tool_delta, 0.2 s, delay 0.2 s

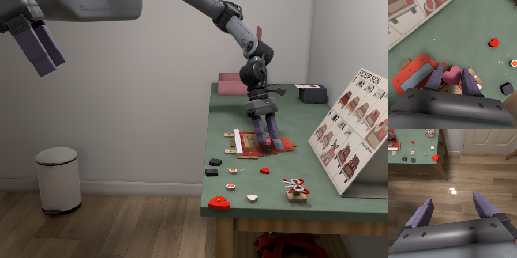R -248 95 687, 43 90 6, 16 -1 -99, 94. L 237 398 1191, 22 93 -30, -81 0 -59, 44. Camera 456, 0 30 95, 100 0 0

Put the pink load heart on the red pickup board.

R500500500500500500500 L489471516496500509489
